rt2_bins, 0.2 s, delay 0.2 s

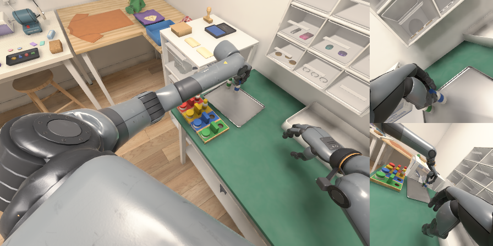R 495 -144 136, 24 20 -95, 73 60 32, 44, tips 17 17 124, 26 77 125, 6 77 125, -15 77 121. L 745 119 94, 9 -5 -99, -91 39 -10, 9, tips 17 -35 123, 25 -60 124, 6 -62 125, -13 -42 57. Base. Camera 111 37 610, 48 29 -83, 52 -85 0

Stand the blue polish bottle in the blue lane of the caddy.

0 128 128 128 128 128 128 138 128 128 128 128 128 128 128 128 128 128 128 128 112 133 130 128 128 128 255 128 127 128 128 128 128 128 128 128 128 128 128 128 128 128
